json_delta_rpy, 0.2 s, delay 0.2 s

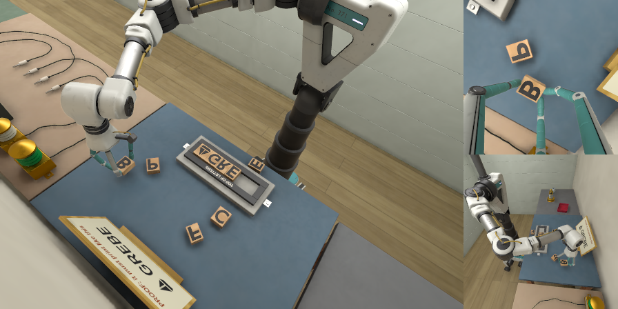R 644 -293 54, 0 1 -100, 99 17 0, 39, tips 0 -54 199, 10 6 200, -10 6 199. Base. Camera 760 207 779, -48 -32 -81, -68 73 11

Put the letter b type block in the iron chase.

{"arm": {"position": {"x": -27.4, "y": 33.5, "z": 3.2}, "rotation": {"roll": -0.1, "pitch": -0.9, "yaw": -0.4}, "grip": 0.14}}
